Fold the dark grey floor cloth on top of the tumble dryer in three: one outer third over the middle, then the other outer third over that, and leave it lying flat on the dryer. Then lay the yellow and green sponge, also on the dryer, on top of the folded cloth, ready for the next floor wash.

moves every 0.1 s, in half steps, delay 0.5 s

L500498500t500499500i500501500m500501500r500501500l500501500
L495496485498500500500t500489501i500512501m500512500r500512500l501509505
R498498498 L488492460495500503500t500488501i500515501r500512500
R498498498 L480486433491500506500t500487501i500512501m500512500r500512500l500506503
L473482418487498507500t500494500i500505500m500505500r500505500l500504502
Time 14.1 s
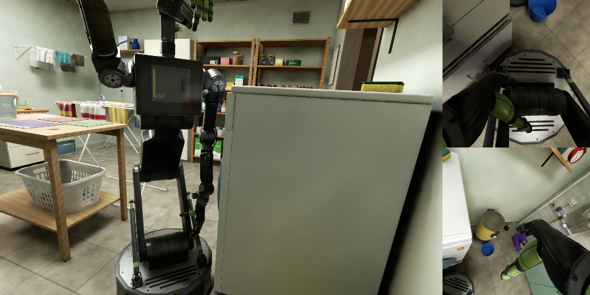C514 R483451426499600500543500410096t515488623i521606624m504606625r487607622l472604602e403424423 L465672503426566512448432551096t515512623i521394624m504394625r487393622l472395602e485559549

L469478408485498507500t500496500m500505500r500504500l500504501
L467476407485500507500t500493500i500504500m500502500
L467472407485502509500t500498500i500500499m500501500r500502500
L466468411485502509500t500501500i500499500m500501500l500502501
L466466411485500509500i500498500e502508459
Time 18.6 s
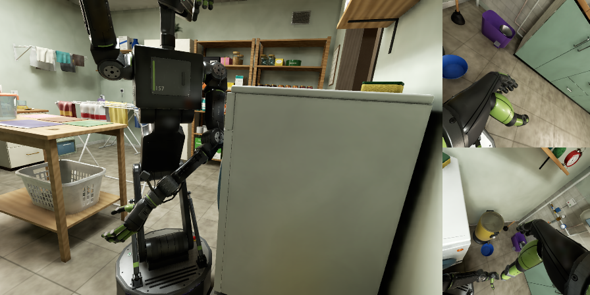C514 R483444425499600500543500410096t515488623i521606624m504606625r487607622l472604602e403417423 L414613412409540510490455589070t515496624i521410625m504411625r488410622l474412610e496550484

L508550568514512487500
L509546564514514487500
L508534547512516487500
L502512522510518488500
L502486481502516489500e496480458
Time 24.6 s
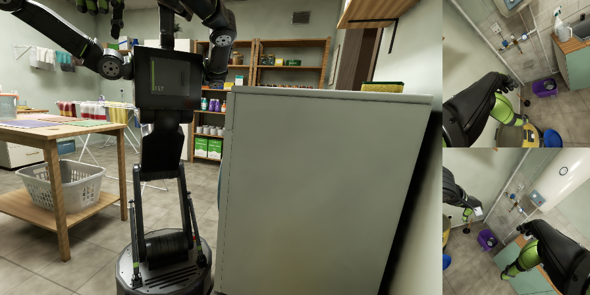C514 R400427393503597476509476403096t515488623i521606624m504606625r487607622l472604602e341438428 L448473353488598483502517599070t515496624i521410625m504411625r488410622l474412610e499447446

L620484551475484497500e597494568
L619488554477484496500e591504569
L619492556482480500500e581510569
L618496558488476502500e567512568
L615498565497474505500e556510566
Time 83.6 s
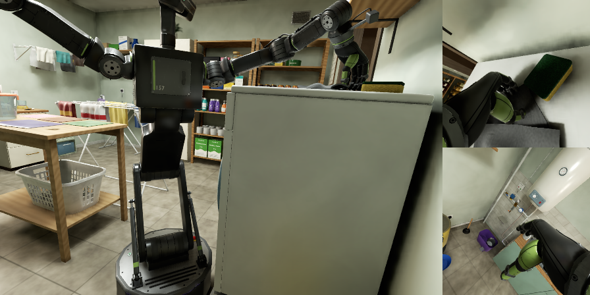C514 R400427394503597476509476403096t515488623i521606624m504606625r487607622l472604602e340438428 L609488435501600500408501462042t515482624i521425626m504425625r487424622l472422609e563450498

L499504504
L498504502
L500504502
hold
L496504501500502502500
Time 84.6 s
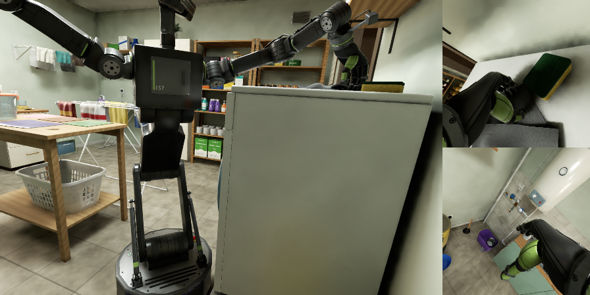C514 R400427393503597476509476403096t515488623i521606624m504606625r487607622l472604602e340438428 L609489435501600500408501462042t515482624i521425625m504425625r487424622l472422609e564451499

L466504493500528502500t500503500
L466504495500528502500m501501500
L464504495500528502500t500503500
L466504495500526500500i501501500
L466504495500524500500
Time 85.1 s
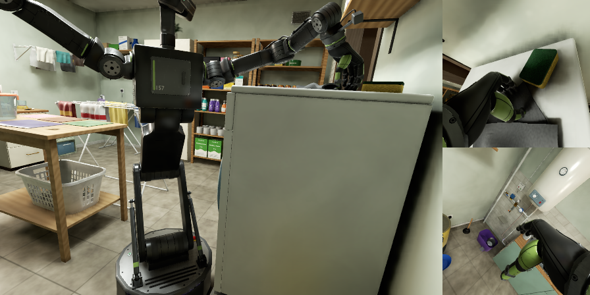C514 R400427393503597476509476403096t515488623i521606624m504606625r487607622l472604602e340438428 L603489433501600500403501478041t515480625i520424625m504424626r487424622l472422609e565451503

L473504495500520502500
L481504498500514502500
L490504500500508502500m499501500
Lt500502500
Lm499501500
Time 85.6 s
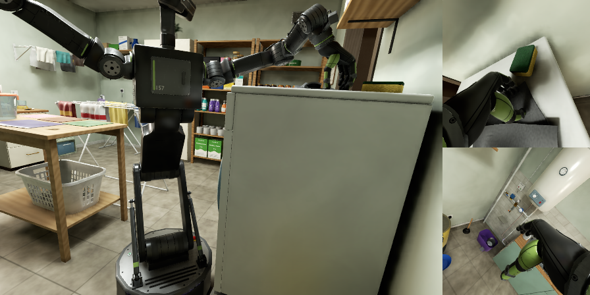C514 R400427393503597476509476403096t515488623i521606624m504606625r487607622l472604602e340438428 L594489431501600500400501503042t515481625i521424625m505424626r487424622l472422609e566452508

Lm500501500
L497498505t500499500i500502500r500506500l500506500
L500480512t501492499i499504499m500502499
L506466529t501485498i499507499m500504499
L516470560t500499500i499500500m500501500r500499500l500499500
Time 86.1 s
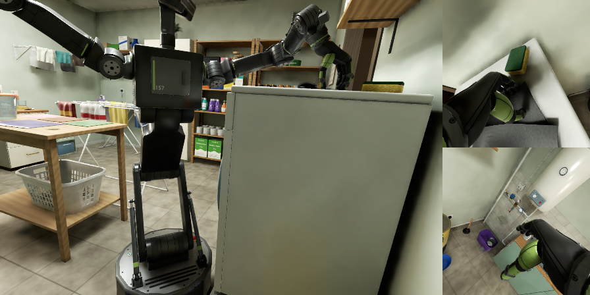C514 R400427393503597476509476403096t515488623i521606624m504606625r487607622l472604602e340438428 L591489430500600500401500511042t515482624i521425625m504425625r487424622l472422609e567453510

L520484580t499505501i500498501r500496500l500496500
L514494560
hold
L500498500
hold
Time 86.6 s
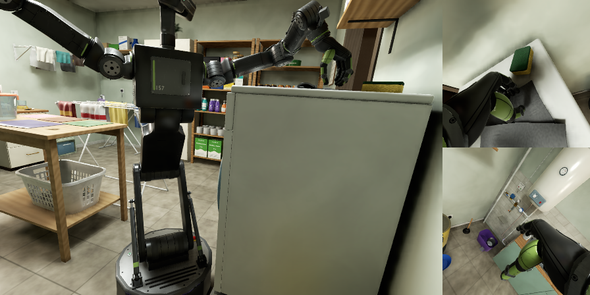C514 R400427393502597476509476403096t515488623i521606624m504606625r487607622l472604602e340438428 L593484434500600500401500512028t516472623i521430625m504428625r487430622l472428609e567452512

hold
hold
hold
L501498504
L513506512
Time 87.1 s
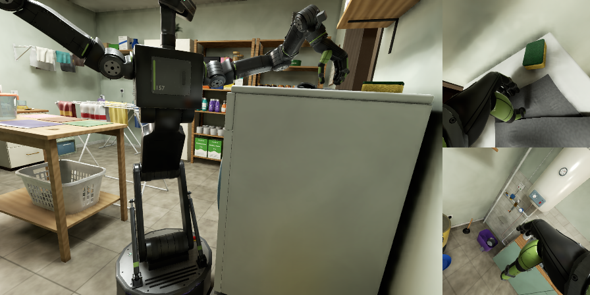C514 R400427393502597476509476403096t515488623i521606624m504606625r487607622l472604602e340438428 L595484444500600500401500512037t515479625i521427626m504427625r487426622l472424609e568456521

L527516521
L522522518
L508524509
L498516502
L496508501
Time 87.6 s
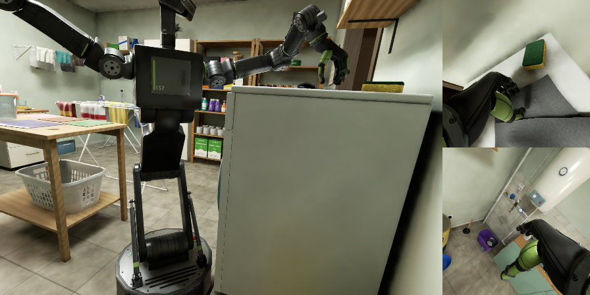C514 R400427393503597476509476403096t515488623i521606624m504606625r487607622l472604602e340438428 L596484444500600500401500512037t515479625i521427626m504427625r487426622l472424609e568456521

Lm500499500
Lt501500500
Li501500500
Lt501501500
hold
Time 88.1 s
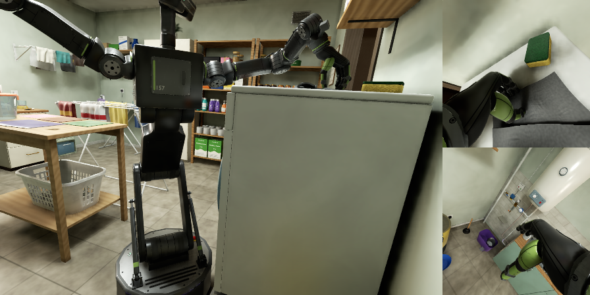C514 R400427393502597476509476403096t515488623i521606624m504606625r487607622l472604602e340438428 L600489447500600500401500511037t515480625i521427626m504427625r487426622l472424609e569459525

hold
Lt500495500i500505500m500504501r500506500l500505500
Lm500504500
Li500506500m500505500r500506500l500505500
Lt500495500i500506500m500505500r500506500l500505500
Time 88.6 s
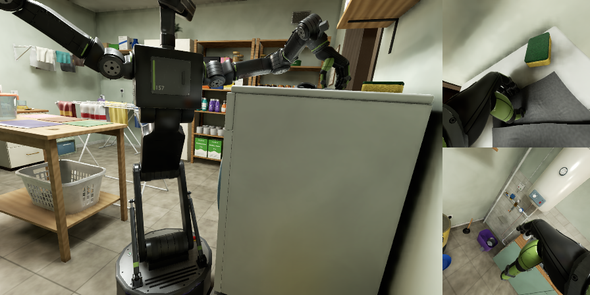C514 R400427393503597476509476403096t515488623i521606624m504606625r487607622l472604602e340438428 L599489447500600500401500511037t515479624i521427625m504427625r487426622l472424609e569459525

Li500505500m500505500r500506500l500505500
Lt500495500i500506500m500505500r500506500l501505500
Lt500495500i500506500m500505500r500506500l501505500
Lt500494500i500506500m500505500r500506500l500505500
Lt500494500i500506500m500505500r500506500l500505500
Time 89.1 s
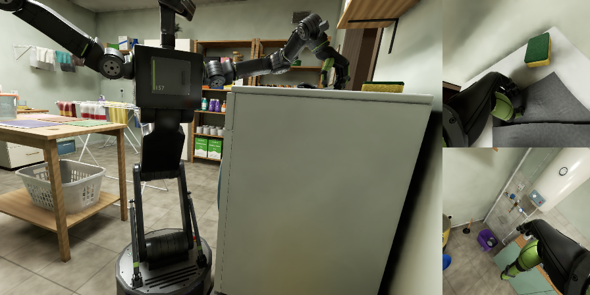C514 R400427393503597476509476403096t515488623i521606624m504606625r487607622l472604602e340438428 L599489447500600500401500511029t515476624i521432626m504431625r487433622l472430609e569459525

Lt500493500i500506500m500505500r500506500l500505500
Lt500493500i500506500m500505500r500506500l500505500
Lt501492499i500507499m500505500r500506499l500505500
L498504502t501491499i500507499m500506500r500506499l500505500
Lt501491499i500507499m500506500l500505500
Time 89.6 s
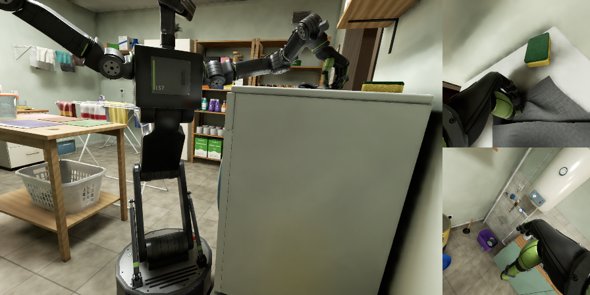C514 R400427393503597476509476403096t515488623i521606624m504606625r487607622l472604602e340438428 L599489447500600500401500511017t515471625i521440626m504438625r487441622l473437609e569459525

Lt501491499m500506499l500505500
Lt501495499m500506499l500505500
Lt502494498i499502499m500501499
Lt502489497i499504499m500502499
Lt502487496i499505498
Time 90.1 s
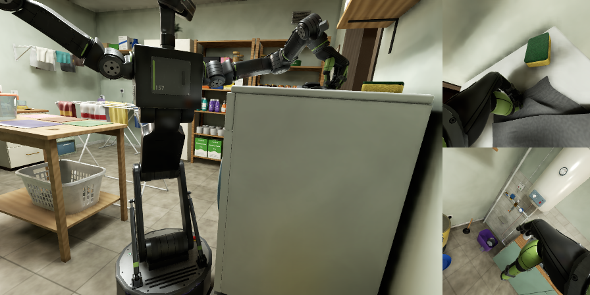C514 R400427393503597476509476403096t515488623i521606624m504606625r487607622l472604602e340438428 L599489447500600500401500511003t514464625i521448626m504445626r487451621l472445609e569459525

hold
hold
L500506502t502491497
hold
hold
